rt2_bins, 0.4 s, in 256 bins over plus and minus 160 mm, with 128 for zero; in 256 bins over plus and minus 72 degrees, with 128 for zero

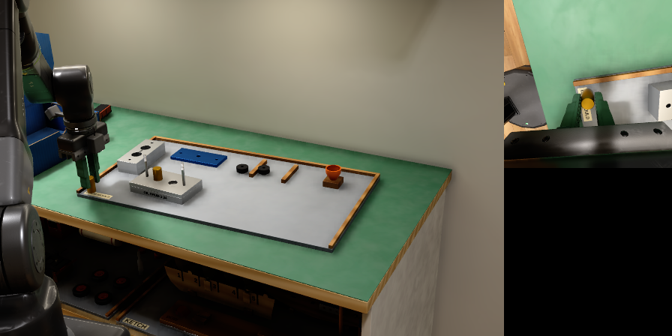R 602 193 38, 0 0 -100, 98 -20 0, 21. Camera -561 -582 720, 85 29 -44, 30 -95 -4

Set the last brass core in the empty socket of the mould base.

0 128 128 136 128 128 128 224
